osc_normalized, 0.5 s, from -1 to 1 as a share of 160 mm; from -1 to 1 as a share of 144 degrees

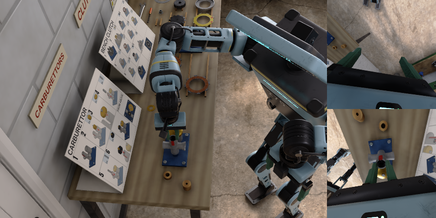R 522 -167 136, 0 0 -100, 82 -57 0, 23. L 415 271 334, 0 0 -100, 0 100 0, 110. Base. Camera 877 548 1286, -27 -57 -77, -83 54 -11

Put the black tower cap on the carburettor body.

[-0.170, -0.299, 0.158, -0.001, 0.001, 0.026, -0.15, 0.000, 0.000, 0.000, 0.000, 0.000, 0.000, -1.00, 0.000, 0.000, 0.000]
